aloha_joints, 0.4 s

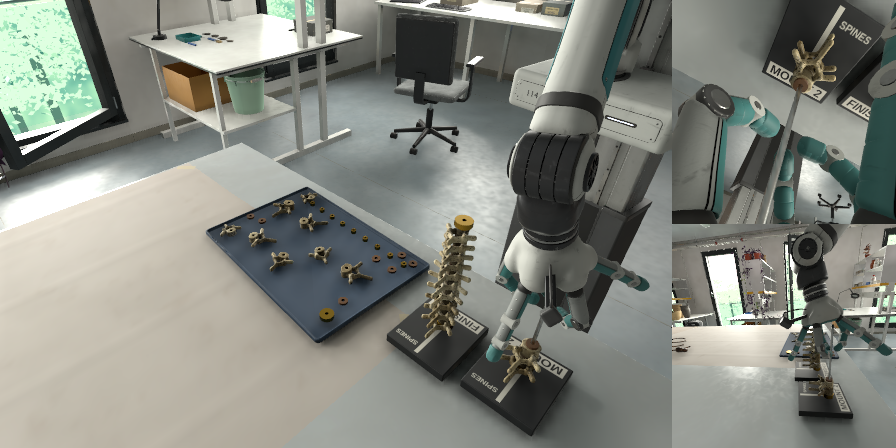R joints -25 46 90 13 58 124, 524 271 163, -29 7 -95, -30 -95 2, 23, tips 0 -20 132, 109 -35 133, 12 16 132, -12 16 132, -113 -37 129. Torso joints 887. Base. Camera 1010 463 626, -45 -68 -59, -83 56 -2
[-0.438, 0.805, 1.571, 0.226, 1.012, 2.172, 0.15, 0.000, -0.020, 0.132, 0.109, -0.035, 0.133, 0.012, 0.016, 0.132, -0.012, 0.016, 0.132, -0.113, -0.037, 0.129, 0.887, 0.000, 0.000, 0.000]

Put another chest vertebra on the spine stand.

[-0.518, 0.657, 1.773, 0.023, 0.729, 2.380, 0.15, 0.000, -0.020, 0.132, 0.110, -0.036, 0.131, 0.011, 0.016, 0.132, -0.012, 0.016, 0.132, -0.112, -0.036, 0.129, 0.887, 0.000, 0.000, 0.000]
